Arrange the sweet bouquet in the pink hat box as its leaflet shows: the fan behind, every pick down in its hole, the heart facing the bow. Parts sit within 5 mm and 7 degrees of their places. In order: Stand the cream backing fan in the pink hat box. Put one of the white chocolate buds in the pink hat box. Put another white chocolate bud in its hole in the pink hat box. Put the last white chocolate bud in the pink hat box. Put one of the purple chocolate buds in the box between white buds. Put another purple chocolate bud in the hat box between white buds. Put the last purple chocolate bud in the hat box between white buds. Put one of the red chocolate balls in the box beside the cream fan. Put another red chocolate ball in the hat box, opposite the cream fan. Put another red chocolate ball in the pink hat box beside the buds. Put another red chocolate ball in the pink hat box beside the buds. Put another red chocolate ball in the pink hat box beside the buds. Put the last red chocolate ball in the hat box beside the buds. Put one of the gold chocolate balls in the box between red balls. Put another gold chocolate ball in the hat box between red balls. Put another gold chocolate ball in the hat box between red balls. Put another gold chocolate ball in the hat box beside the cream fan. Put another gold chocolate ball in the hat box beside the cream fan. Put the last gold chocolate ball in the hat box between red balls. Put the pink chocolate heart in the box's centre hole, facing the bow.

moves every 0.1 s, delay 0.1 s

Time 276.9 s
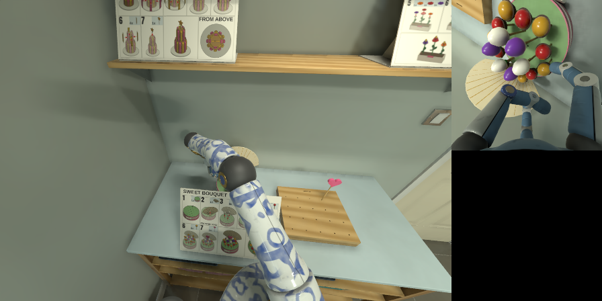C540 R499652399548585522415539535070t500528602i544526647m457525647e510577318

R545478490503509506500
R553484489503511507500
R555489488503513508500
R557494488503515509500
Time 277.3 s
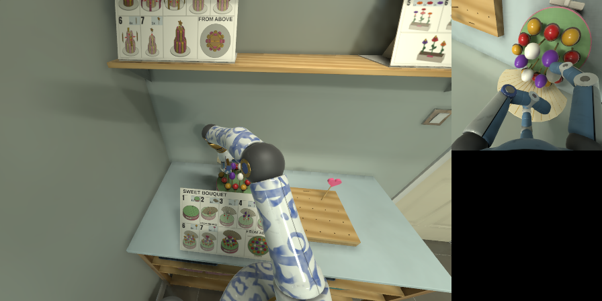C540 R519645394542589520418528549070t500528603i544526647m456525647e524562312

R558497488503515509500
R557498488503516509500
R555497488503517509500
R553497489503517509500
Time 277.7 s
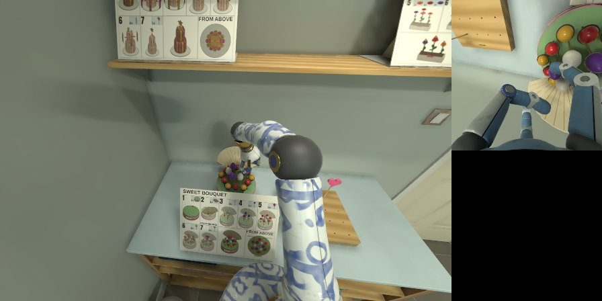C540 R542644389534593516428515568070t500528603i544526647m456525647e537555306

R552498489502517510500
R551498490502517509500
R551498490501517509500
R551497490501517509500
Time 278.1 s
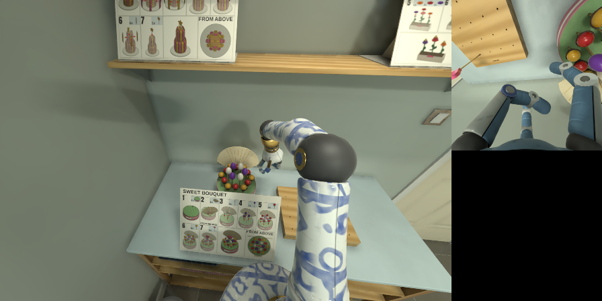C540 R564643385525596511446504584070t500528603i544526647m456525647e547552303

R551497490501518508500
R552497490500518508500
R552497490500518508500
R554498490500518508500
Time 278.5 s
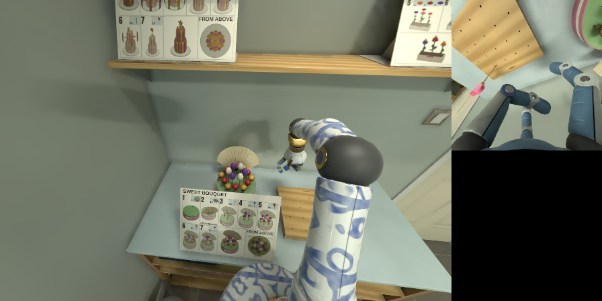C540 R585642381515599507469498595070t500528603i544526647m456525647e557553302

R555498490499517507500
R557497490499516507500
R557497490499516506500
R556498490499515505500
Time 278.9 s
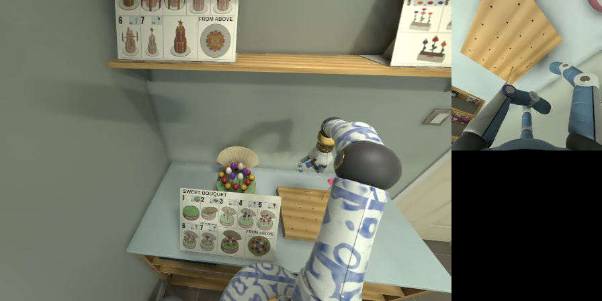C540 R608641376506600503493497600070t500528603i544526647m456525647e569559304

R553499491498512505500
R546500493499509504500
R538501494499507502500
R527503495499505501500
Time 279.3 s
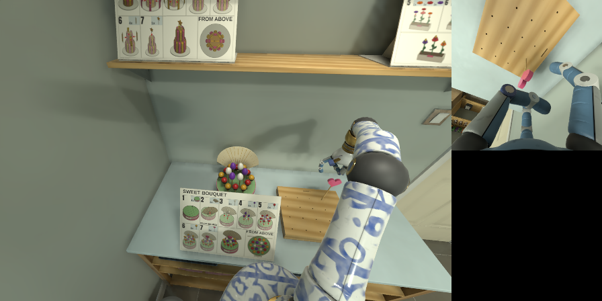C540 R626641373501600501507499600070t500528603i544526647m456525647e578566306

R519505497500503500500
R511504498500502500500
hold
hold
